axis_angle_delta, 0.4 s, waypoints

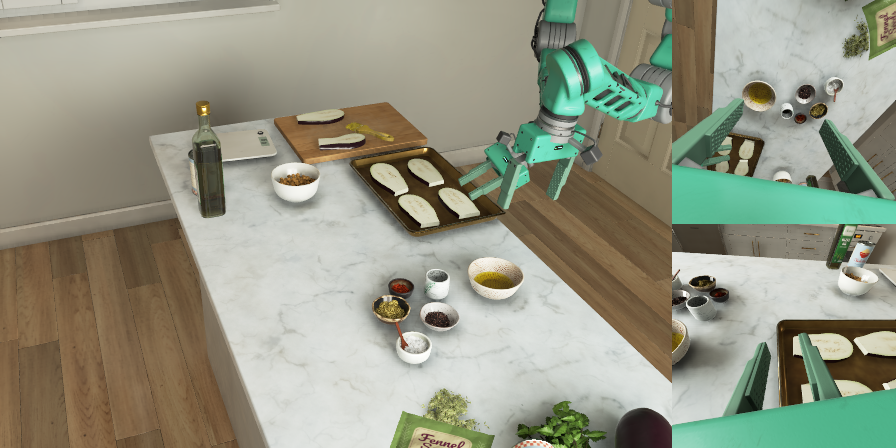R 321 84 114, 88 11 -46, 27 -92 29, 37. L 334 432 306, 12 -6 -99, 95 31 9, 104. Base. Camera 861 1466 960, -14 -83 -55, -99 16 2

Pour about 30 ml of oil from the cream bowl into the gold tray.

right position: -2.5 10.8 0.0; rotation: -0.23 0.11 0.97 16.9
left position: 0.0 0.0 0.0; rotation: -0.95 -0.28 -0.11 0.1
base: 0.0 0.0 0.0
